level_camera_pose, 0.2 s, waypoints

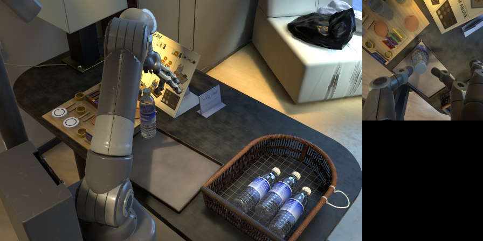R -108 928 1233, 4 100 0, 99 -4 10, 44, tips 0 -36 176, 30 115 165, 0 32 179, -30 115 165. Base. Camera 1934, 1 66 75, 100 -2 0
R473732558504600500599496510044t500500500i500500500m500500500r500500500 B500500500

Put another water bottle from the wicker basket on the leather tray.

R477727556504600501598496517043t500502500i500509493m500500499r500509493
